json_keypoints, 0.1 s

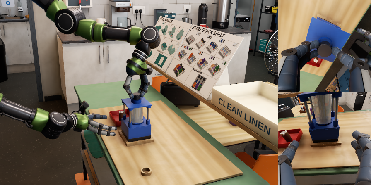R 426 -159 100, 96 1 -28, 0 -100 0, 119, tips 0 -69 146, 12 67 147, -12 68 147. L 550 -158 216, 0 0 -100, -96 -29 0, 26, tips 0 23 145, 12 -20 146, -12 -20 146. Base. Camera 166 -1205 644, 33 87 -35, 94 -35 1
{"right": {"points": [310.9, -160.0, 134.2, 425.7, -90.0, 100.4, 426.3, -228.8, 100.0], "thumb": [0.0, -68.5, 145.9], "index": [11.5, 67.3, 146.9], "middle": [-11.5, 67.6, 146.7]}, "left": {"points": [549.5, -158.1, 335.5, 527.9, -164.7, 215.5, 571.7, -151.4, 215.6], "thumb": [0.0, 23.2, 145.3], "index": [11.5, -19.7, 146.3], "middle": [-11.5, -19.7, 145.8]}, "base": [0.0, 0.0, 0.000]}

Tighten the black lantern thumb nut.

{"right": {"points": [311.1, -159.7, 134.1, 425.8, -89.8, 100.3, 426.4, -228.3, 99.9], "thumb": [0.0, -68.4, 145.9], "index": [11.5, 67.9, 146.8], "middle": [-11.5, 67.5, 146.7]}, "left": {"points": [549.8, -158.5, 335.7, 530.8, -175.0, 215.7, 569.1, -141.3, 215.8], "thumb": [0.0, 24.2, 145.2], "index": [11.5, -23.7, 146.3], "middle": [-11.5, -22.7, 145.9]}, "base": [0.0, 0.1, 0.000]}
